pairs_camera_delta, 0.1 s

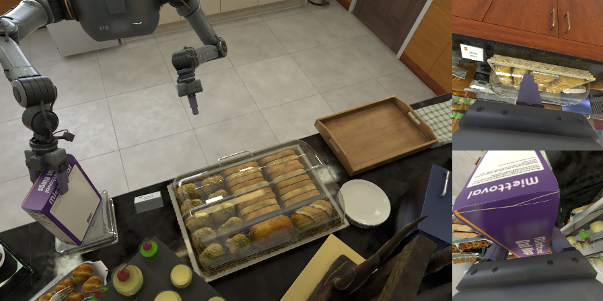R -516 108 934, -9 91 40, 98 14 -11, 71. L -126 -160 1302, 22 94 25, 93 -28 22, 0. Base. Camera 1175, 2 -58 -82

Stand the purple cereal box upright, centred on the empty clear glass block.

R: position x=+0 y=+1 z=+3 grip=+23 | L: position x=+0 y=+0 z=+0 grip=+1 | base forward=+0 left=+0 turn_left=+0.0
